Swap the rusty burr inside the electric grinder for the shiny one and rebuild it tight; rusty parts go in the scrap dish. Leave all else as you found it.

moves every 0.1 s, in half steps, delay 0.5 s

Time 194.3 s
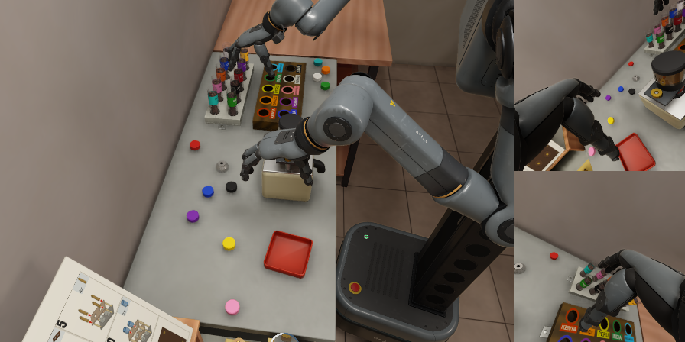C550 R494658473501600500407500538096t517487622i529606624m506607625r482607621e589597519 L506648368500600499592500462096t517513622i529394623m506393625r482393621e603641336

hold
B497500506
B490500521
B481499540
R504496492 L507498492 B474499554
B472499557
B476499550
B482499536
R495504509 B492500515
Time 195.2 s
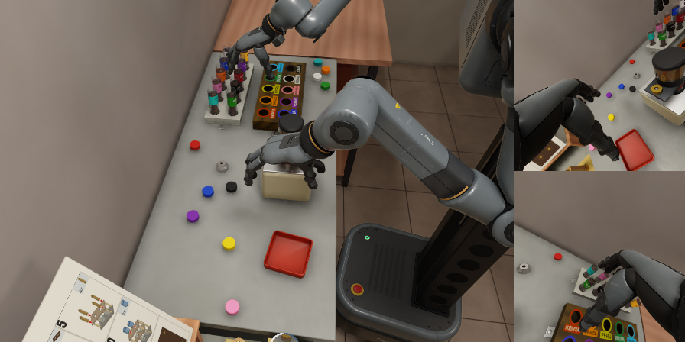C550 R494659468501600500406501535096t517487622i529606624m506607625r482607621e589597517 L509648364500600499594499465096t517513622i529394623m506393625r482393621e606641334

R493506511 L490502510
hold
hold
hold
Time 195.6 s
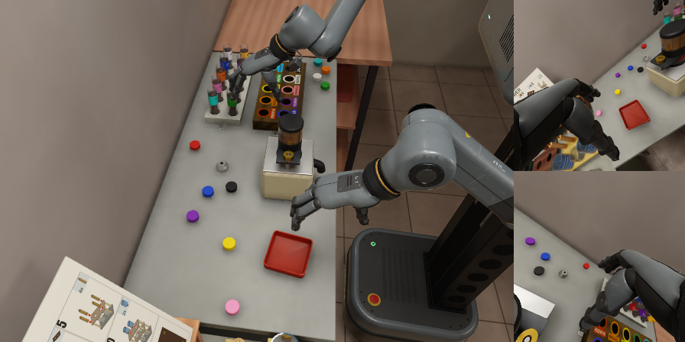C550 R497657439500600501402500519096t517487622i529606623m506607625r482607621e581597505 L530648340500600500598500481096t517513622i529394623m506393625r482393621e628641328

hold
hold
hold
hold
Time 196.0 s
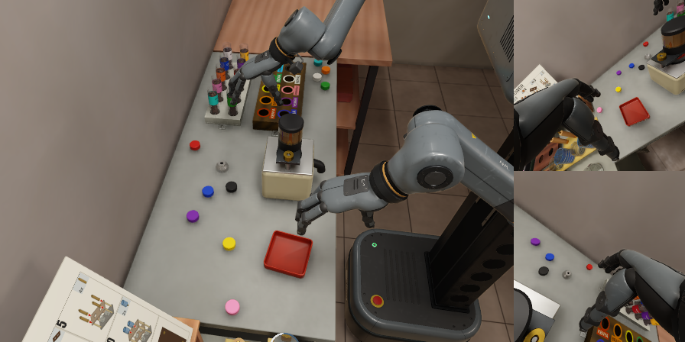C550 R497659440501600500402501518096t517487622i529606623m506607625r482607621e581597504 L530648340500600499598500482096t517513622i529394623m506393625r482393621e632641327

hold
R502498499 Le496508508
L502498499e486522541
Re500506503 Le476534577
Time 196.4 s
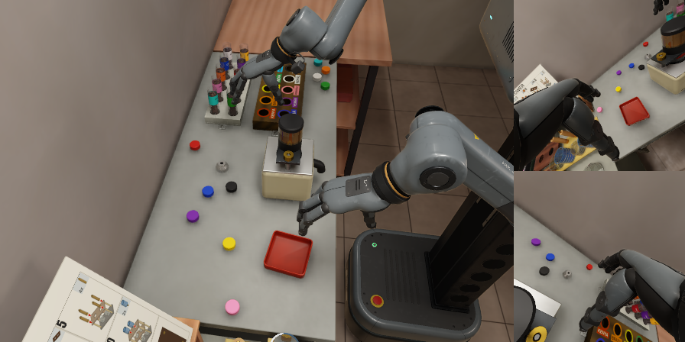C550 R497658439500600500402500518096t517487622i529606623m506607625r482607621e581597504 L530648340500600499598500481096t517513622i529394623m506393625r482393621e632641327

Re500508503 Le469534590
Re500508503 Le466530587
Le467522574
L500498500e469514565
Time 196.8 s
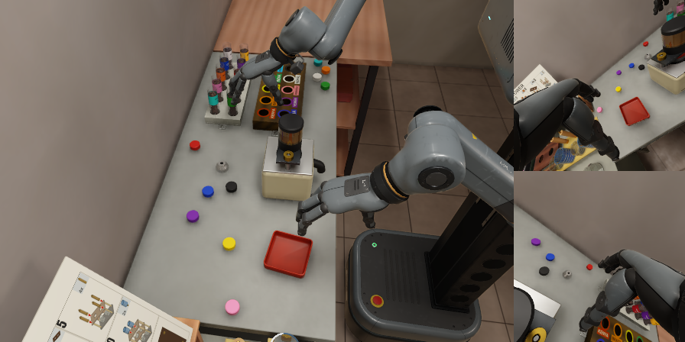C550 R497658439501600500402500518096t517487622i529606623m506607625r482607621e581597504 L530648339500600499598500482096t517513622i529394623m506393625r482393621e631641328

Le479508544
R501500502 L500500500
hold
R500500500
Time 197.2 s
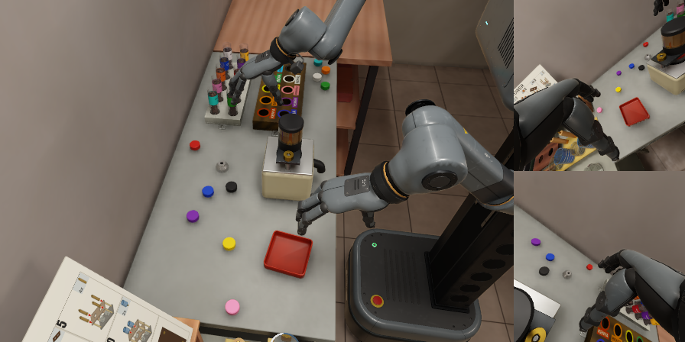C550 R497658439501600500402500518096t517487622i529606623m506607625r482607621e581599504 L530648340500600499598500482096t517513622i529394623m506393625r482393621e626648346

hold
hold
hold
hold
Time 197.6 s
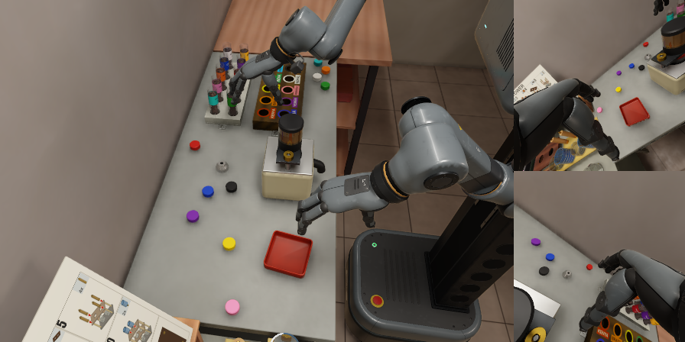C550 R497658439501600500402500518096t517487622i529606623m506607625r482607621e580600504 L530648340500600499598500482096t517513622i529394623m506393625r482393621e621650355

Lr501516502
Lr504543493
Lr505562466
Lr503549448
L502500499r501525457
Lr500505479
Lr500501493
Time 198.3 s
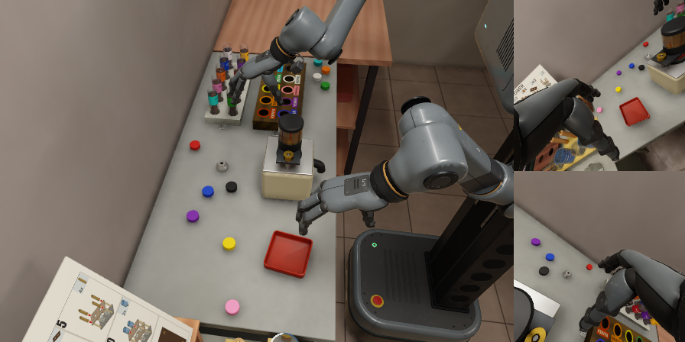C550 R497658439501600500402500518096t517487622i529606623m506607625r482607621e580600504 L530648340500600499598500482096t517513622i529394623m506393625r483402622e621650355

L498500501t500499501i500501501m500502500r500499495
R507500509 L497500512500502500500t500493502i499507501m500507500e503502485
R518502524 L495498529t500489502i499511501m500512500e508502471
R534504544 L489498554500504500500t500490501i499507501m500512500e507502464
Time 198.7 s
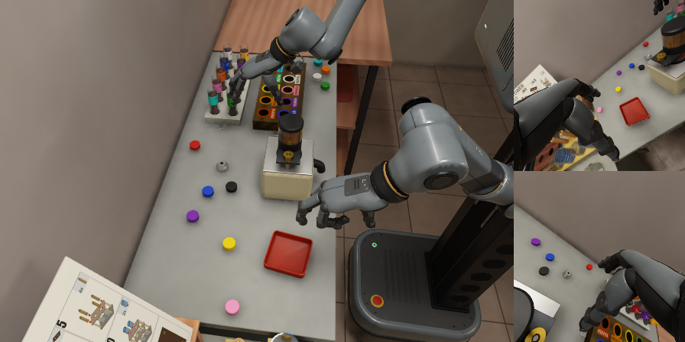C550 R497658439501600500402500518096t517487622i529606623m506607625r482607621e580600504 L530648340500600499598500482096t517513622i529394623m506393625r487460573e621650355

R549506563 L485498578501506502500i500505500m500505500e501500446
R558508574 L484498594500508500500t500497500i500503500m500503500e489498430
R561510579 L485498601500510500500t500495501i500504500m500503500e469494428
R564510579 L482498600501510502500t500499500i500501500m500501500e454494447
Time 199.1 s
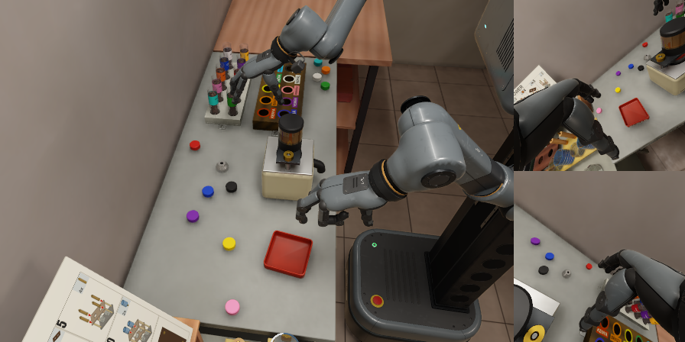C550 R498658441501600500402500518096t517487622i529606623m506607625r482607621e581600505 L530648341500600499598500481095t517509623i529399624m506397625r487460567e622650354

R564510579500500500500 L479500600503508500500t500495500i500502500m500502500e446496476
R563510580 L479498603503508500500t500488500i500505501m500505500r500500497e441498503
R563508580 L482498603503508500500t500501500i500499500m500499500r500501500
R560508577 L482498603500510500500i500498500m500498500r500500501e441496528
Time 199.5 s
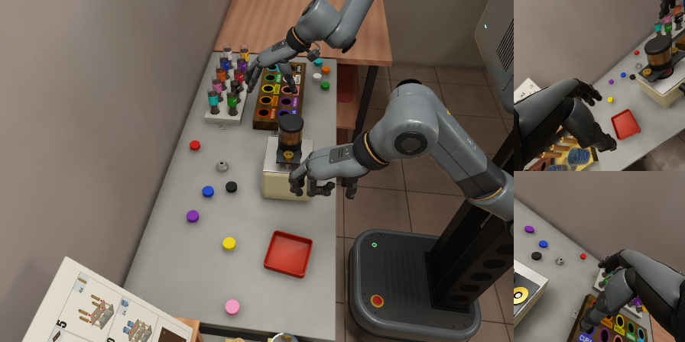C550 R509660454500600500402500518096t517487622i529606623m506607625r482607621e592598516 L526647359500600499597500476078t517501624i528406625m506406625r487459567e621650342

R557508573 L480496604500510500500e431490516
R543506555 L481498596501508502500e436488519
R531504537 L482500588503508500500e438486515
R516502521 L486498569503506500500e447486511
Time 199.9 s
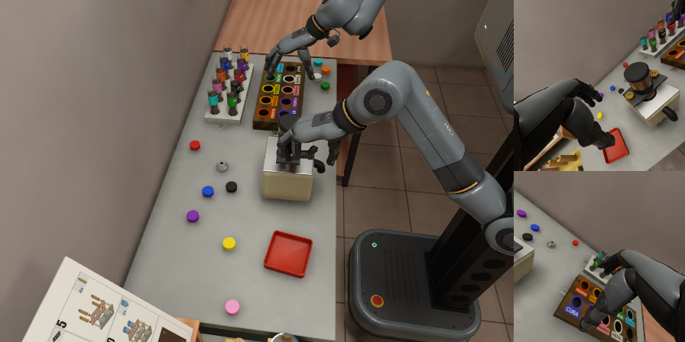C550 R523662472500600500402500518096t517487622i529606623m506607625r482607621e610591527 L522647381500600499595500470066t517493624i528410625m506410625r487459565e609649336

L490498549501504502500
L494500525
hold
R502500499
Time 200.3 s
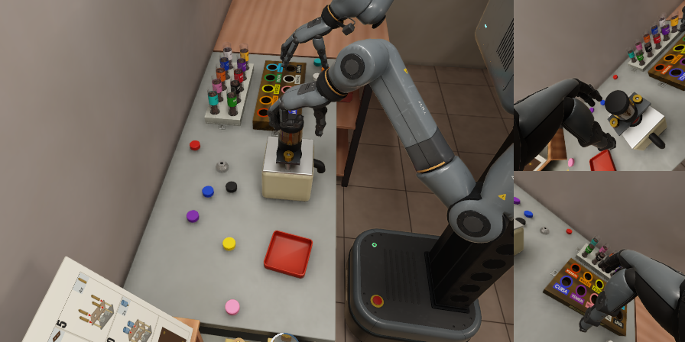C550 R534663486500600500402500518096t517487622i529606623m506607625r482607621e625581531 L518647403500600499593500464075t517499624i528407625m506407625r487459567e595648341

hold
L500498500
R501500502
Re503500500 Le495506504
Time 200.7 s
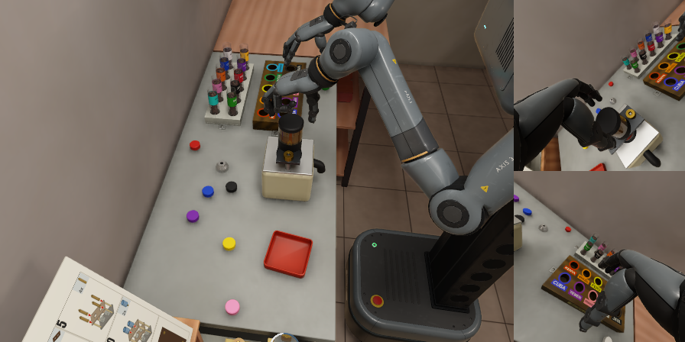C550 R535663487500600500402500518096t517487622i529606623m506607625r482607621e628579532 L516647412500600500592500462076t517499624i528407625m506407625r487459567e587646344

R500498500e503504500 Le491514507
Re503508500 Le486520508
Re506510501 Le483524511
Re507512499 L500498500e480528513
Re507512499 Le478530514
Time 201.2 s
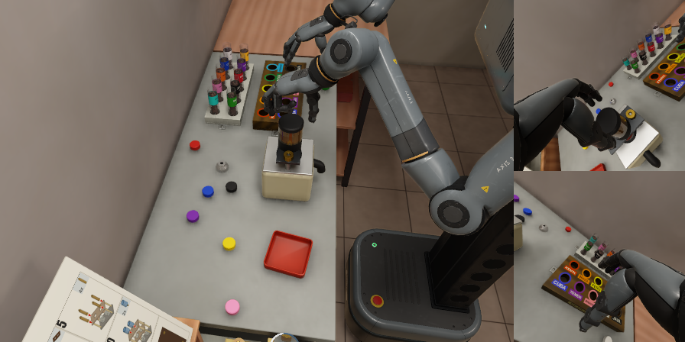C550 R535663487500600500402500518096t517487622i529606623m506607625r482607621e628579532 L516647412499600500592501462076t517499624i528407625m506407625r487459567e588646344

Re509514498 Le478530514
Re509516498 Le477530516
Re509516498 Le478528517
Re509514498 L502500499e479526516
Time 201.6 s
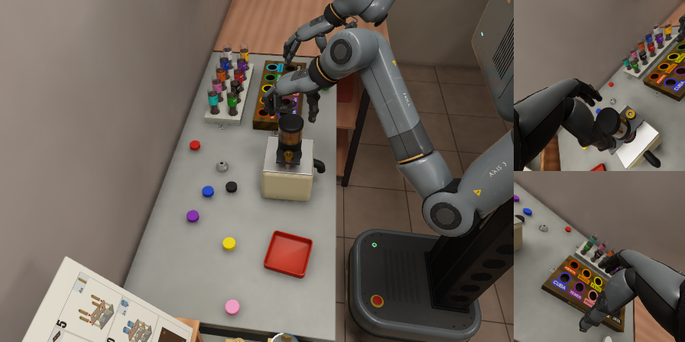C550 R535663487500600500402500518096t517487622i529606623m506607625r482607621e629580532 L516647412499600500592501462076t517499624i528407625m506407625r487459567e585650346

R499500498e506514498 Le481522512
Re504512499 Le485516509
R500500500e504508499 L499500498e489512509
Re503506500 Le494508505
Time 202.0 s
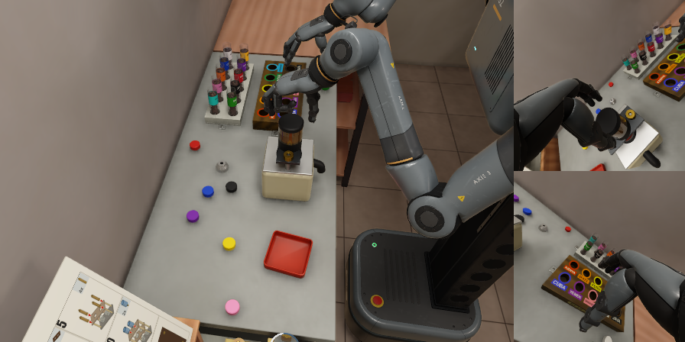C550 R535663487500600500402500518096t517487622i529606623m506607625r482607621e630584531 L516647412499600500592501462076t517499624i528407625m506407625r487459567e580656349

hold
hold
hold
L500504500
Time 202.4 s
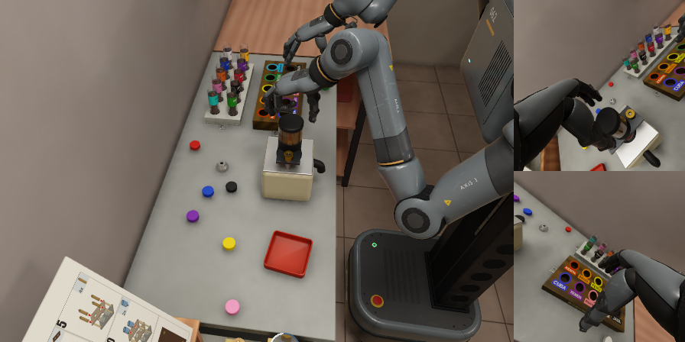C550 R535663487500600500402500518096t517487622i529606623m506607625r482607621e632587531 L516647412499600500592501462076t517499624i528407625m506407625r487459567e577661352

L497514502499500498500e496498482
L494528502e495498468
L496542501e508504468
L500550500502500499500
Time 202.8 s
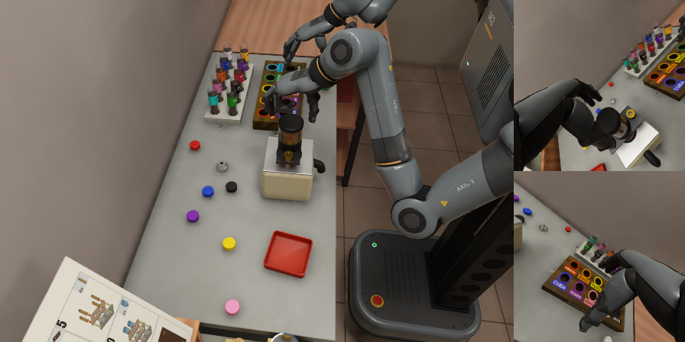C550 R535663487500600500402500518096t517487622i529606623m506607625r482607621e632587531 L516647412499600500592501462076t517499624i528407625m506407625r487459567e576662352

L503542500
L502530499
L500516500
hold
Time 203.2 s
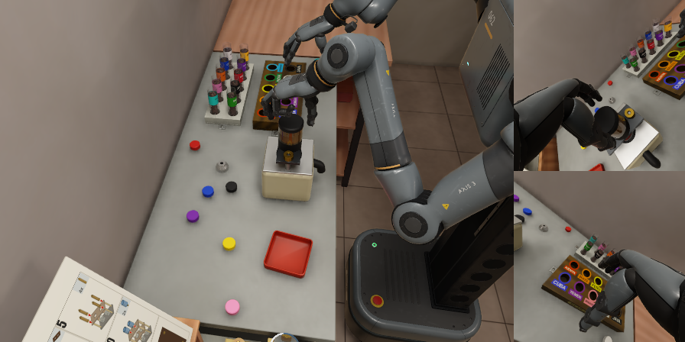C550 R535663487500600500402500518096t517487622i529606623m506607625r482607621e632587531 L515651412500600499592500462076t517499624i528407625m506407625r487459567e575662349

R500500500
Lt500499500i500501500m500503500
Lt500497500i500504500m500505500
Lm500505500
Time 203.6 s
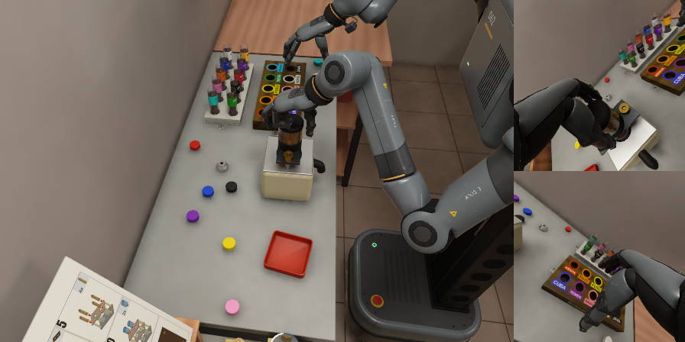C550 R535663487500600500402500518096t517487622i529606623m506607625r482607621e632587531 L515659412501600500592500462076t517499624i528407625m506407625r487459567e579664345

Lt500497500i500504500m500505500
Lt500497500i500504500m500505500
Li500504500m500505500
Lt500497500i500504500m500505500
Lt500497500i500504500m500505500
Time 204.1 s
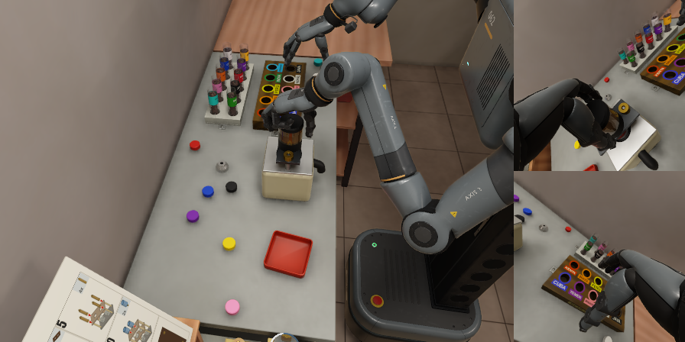C550 R535663487500600500402500518096t517487622i529606623m506607625r482607621e632587531 L515659412501600500592500462073t517498624i528408625m506409625r487459567e580664345

Li500504500m500505500
Lt500497500i500504500m500505500
Lt499497500i500504500m500501500
Li500505500m500499500
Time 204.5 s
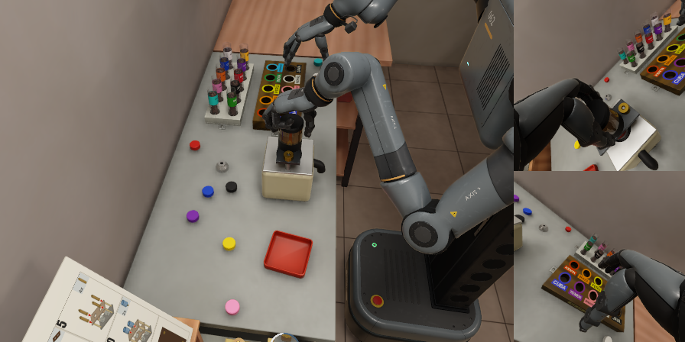C550 R535663487500600500402500518096t517487622i529606623m506607625r482607621e632587531 L515659412501600500592500462064t517495624i527413625m506415625r487459567e580664345

Lt500502500i500505500
Li500505500
Lt500494499i500503499m500504499r500500499
Lt501485499i500506499m500508499r500500497
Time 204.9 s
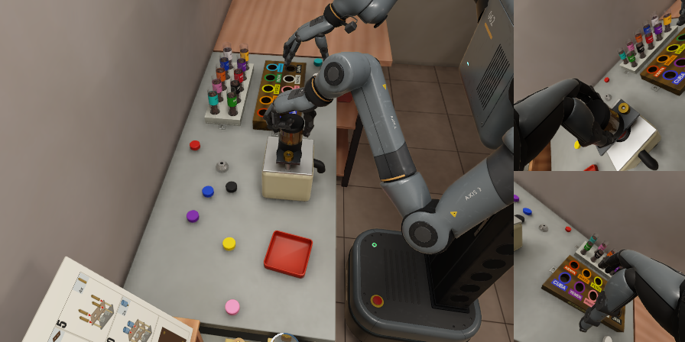C550 R535663487500600500402500518096t517487622i529606623m506607625r482607621e632587531 L515659412501600500592500462056t517492624i527419625m506420625r487459567e580664345

Lt501478498i499509499m500510498
Lt501481498i499510499r500500497
Lt501479497i499512498m500512497r500500497
Lr500500497
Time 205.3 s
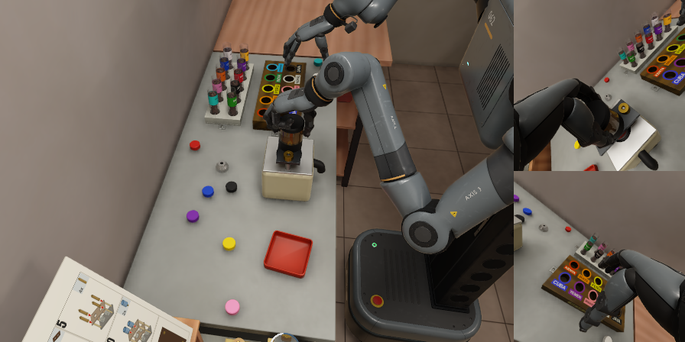C550 R535663487500600500402500518096t517487622i529606623m506607625r482607621e632587531 L515659412500600500592500462056t517493624i526422625m506419625r487459567e580664345

Lr500500497
L499496498r500500497
L499482498
L500466500t502479498m500511498r500499497
L496450508
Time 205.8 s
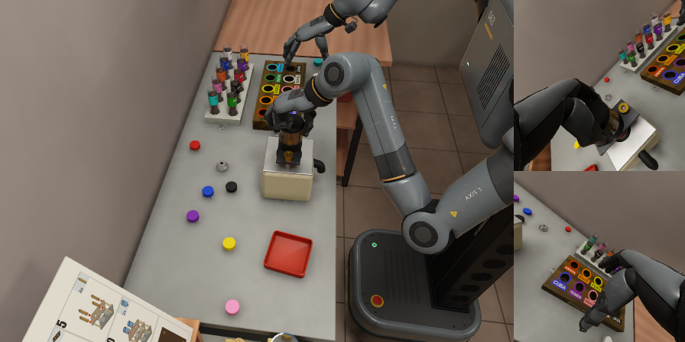C550 R535663487500600500402500518096t517487622i529606623m506607625r482607621e632587531 L515659412501600500592500462051t517489624i526423625m506421625r487459563e580664345

L490444520e449470517
L477466546r500499499e443462514
L463494567e448462525
L455518578e453462524
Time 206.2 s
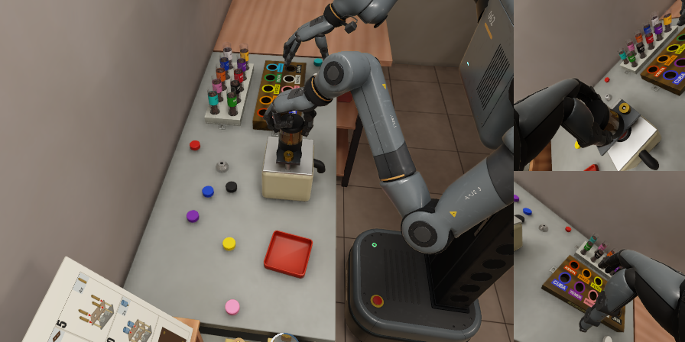C550 R535663487500600500402500518096t517487622i529606623m506607625r482607621e632587531 L515658412501600500592499462051t516490623i526423625m506422624r487459560e579664345

L456534580500502500500e463468524
L460554572e480480523
L467572561501500502500e485484509
L471582553e491490507
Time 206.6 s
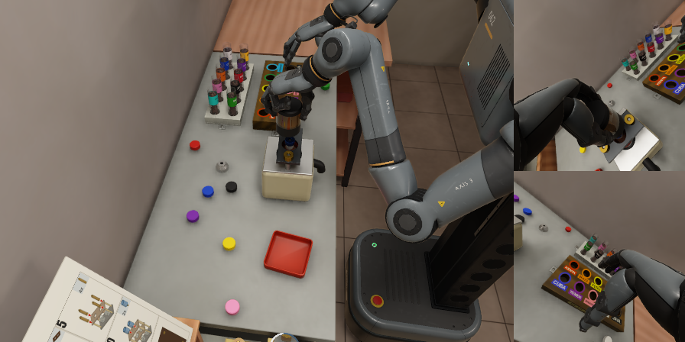C550 R535663487500600500402500518096t517487622i529606623m506607625r482607621e632587531 L513649417501600500592500462051t517490624i526423625m506422625r487458557e570658349

L471586551e490488510
L473590549e488486514
L474590548e485482517
L479590544e479476516
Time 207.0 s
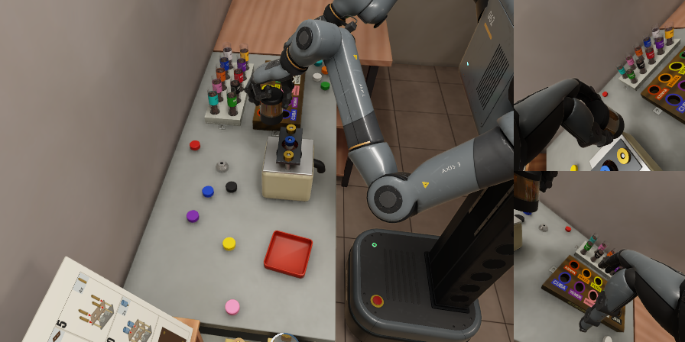C550 R535663487500600500402500518096t517487622i529606623m506607625r482607621e632587531 L503656434501600499592498461051t517490624i526423625m506422625r486458557e562651355

L481584535e484478518
L486572518e498494517
L495558506e509506511
L501538502
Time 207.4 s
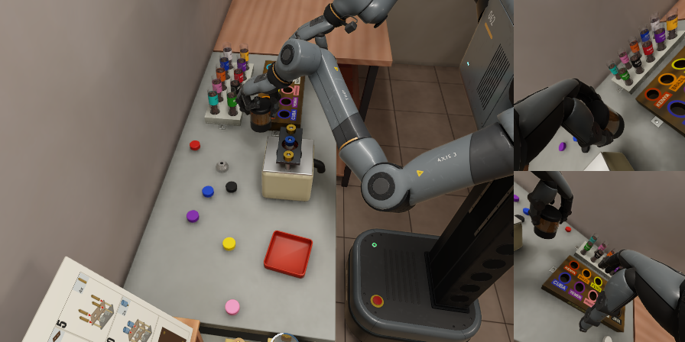C550 R535663487500600500402500518096t517487622i529606623m506607625r482607621e632587531 L497674445501600499592499462051t517490624i526423625m506422625r486458557e559648358

L503524500
L502510499
hold
L500502500
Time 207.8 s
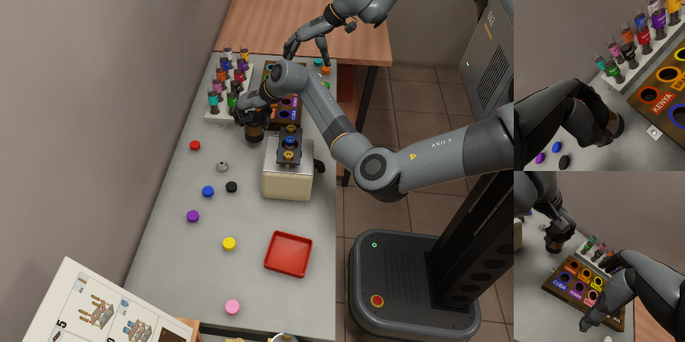C550 R535663487500600500402500518096t517487622i529606623m506607625r482607621e632587531 L493692452501600499592499462051t517490624i526423625m506422625r486458557e556644362

hold
L502502499t502484499i499508499m500508498
Lt501494500i500503500m500503500
L500502500t500501500i500499500m500499500
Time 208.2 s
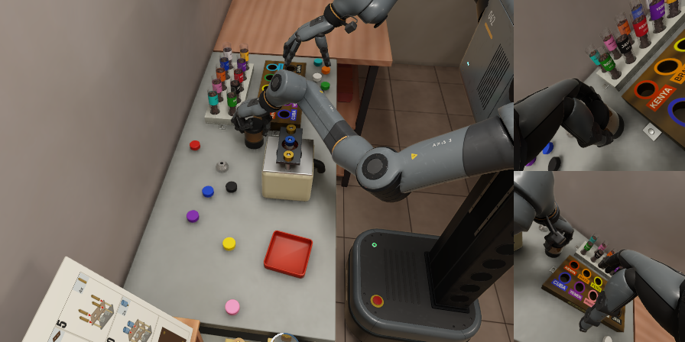C550 R535663487500600500402500518096t517487622i529606623m506607625r482607621e632587531 L493697453501600500592499461051t517490624i526423624m506422625r486458557e557645363

Lt500501500i500499500
Lt500501500i500498500m500498500
R500500500 Lt500502500i500497500m500497500
Lt500505500i501492500m500492500r500501501
Lt500510500i501487500m500488500r500501505
Lt500507500i501488500m500489500r500502506
Lt500503500r500502506
L500496500t500499500r500501505
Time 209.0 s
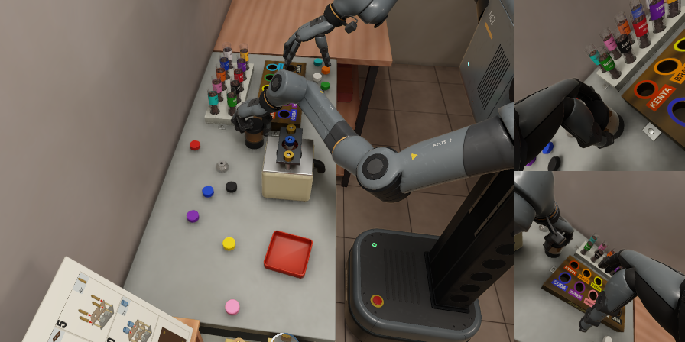C550 R535663487500600500402500518096t517487622i529606623m506607625r482607621e632587531 L493697453501600500592499461055t517493624i526422625m506420625r486458557e557645363

L500484500
L500466497
L500448497r500500501
L504434495500504500500t500497500i500503500m500502500
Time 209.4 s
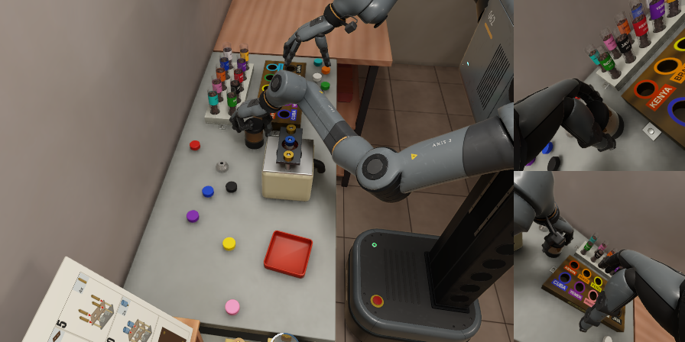C550 R535663487500600500402500518096t517487622i529606623m506607625r482607621e632587531 L493698453501600500592499461075t517501624i528410625m506409625r487459561e557645363

L511430484500512500500t500492500i499508500m500508500
L518432468500520500500t500488500i499512500m500512500e483488449
L524432456499528498500t500489500i499512500m500512500
L527434451499534498500t500489500i499512500m500512500
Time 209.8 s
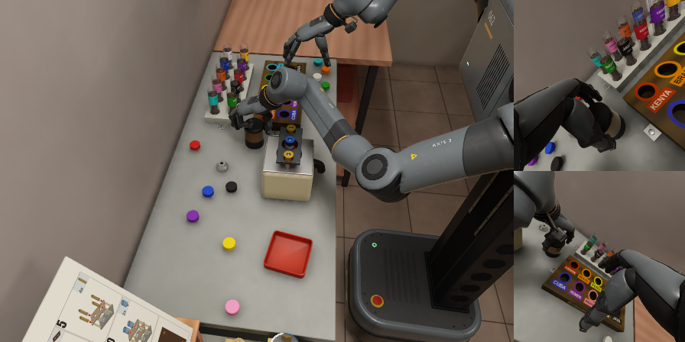C550 R535663487500600500402500518096t517487622i529606623m506607625r482607621e632587531 L493694453501600500592499462077t517500624i528407625m506407625r487460566e557645362

L529436447499536498500t500490500i499512500m500512500
L529440447499536498500t500491500i500505500m500506500
L531456448499536498500t500493500i500505500m500505500
L531472448499536498500t500497499i500503499m500503499
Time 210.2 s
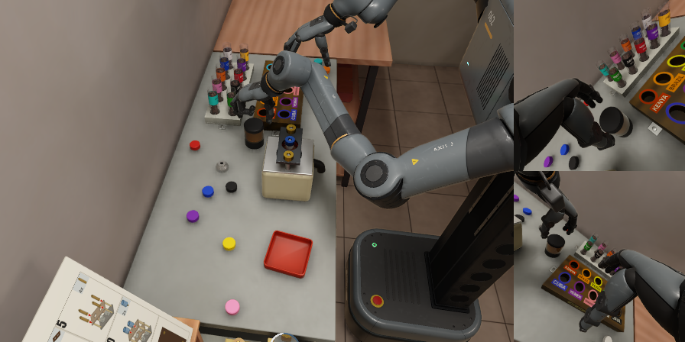C550 R535664488500600500402500518096t517487622i529606623m506607625r482607621e632587531 L495680449500600500589500454063t517493624i527414625m506414625r487460566e554642356

L531484448500536497500t500500499i500502500m500502500
L529488449502536499500t500499500i500501500m500502500
L528494448500536500500t501491499i500504500m500504499r500499498
L528498448499536498500t500500501i500501500m500501500r500500501
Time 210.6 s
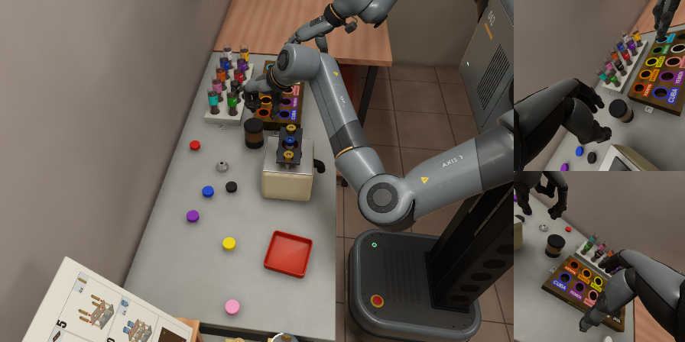C550 R535663487500600500402500518096t517487622i529606623m506607625r482607621e632587531 L501665438500600500574500433037t517481624i526428625m506427625r487460566e553640341

L531504448500536497500t500500501i500499500m500499500r500500501
L529506449500534497500
L522508457499530498500t500501500
L517506469499528498500
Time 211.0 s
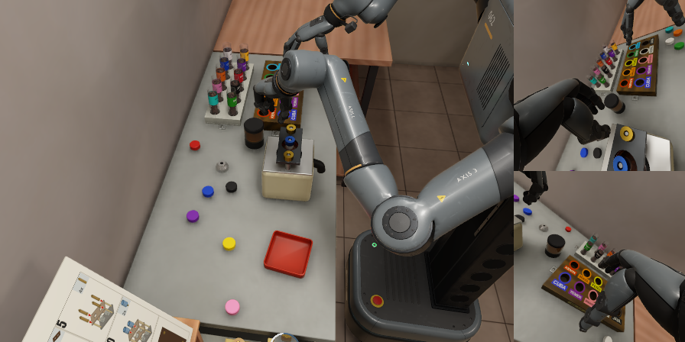C550 R535663487500600500402500518096t517487622i529606623m506607625r482607621e632587531 L507661427500600500554500416032t517478623i526430625m506430625r487460566e555638328

L511504484499542498500
L504502495499564498500
L497500500499586498500
L497500500500602500500
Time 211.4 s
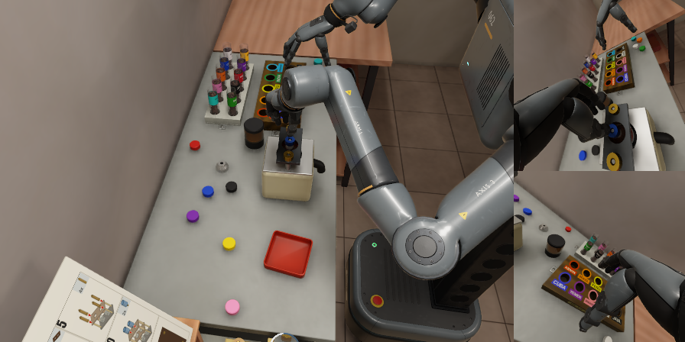C550 R535663487500600500402500518096t517487622i529606623m506607625r482607621e632587531 L514661416500600500530500405029t517476624i526431625m506431625r487460567e559636316

L498500501500608500500
L500498500499610498500
L501498502499610498500
L500500500499608498500e456438577
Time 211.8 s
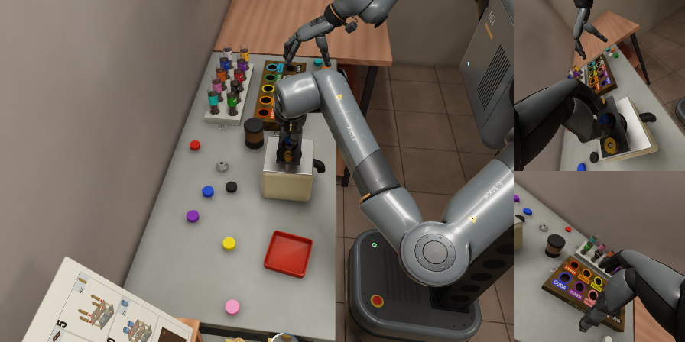C550 R535663487500600500402500518096t517487622i529606623m506607625r482607621e632587531 L516662412500600499496499400030t517477624i526430625m506430625r487460567e558633315

L499500498497596500500e461420561
L498498497498576501500e473428547
L500500497500544500500
hold
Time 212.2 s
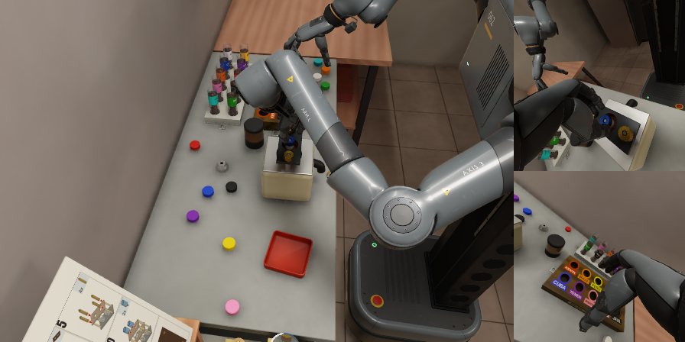C550 R535663487500600500402500518096t517487622i529606623m506607625r482607621e632587531 L516662412500600500427500432030t517477624i526430625m506430625r487460567e548627329

R500500497
hold
L498502501e497492502
L498512504e497486502
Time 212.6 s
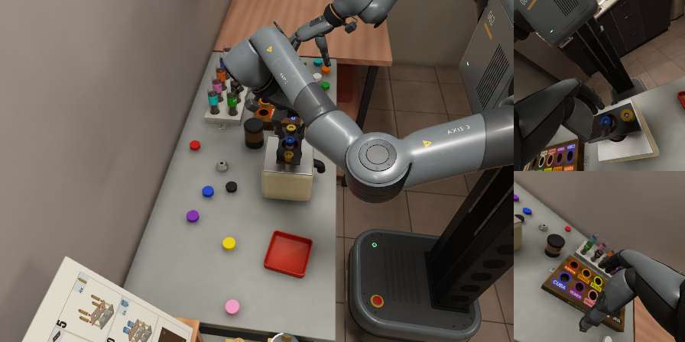C550 R535663487500600500402500518096t517487622i529606623m506607625r482607621e632587531 L516662412500600500400500496030t517477624i526430625m506430625r487460567e541613343

L499524506e498490504
L499526506e499496506
L500524503
L500514500
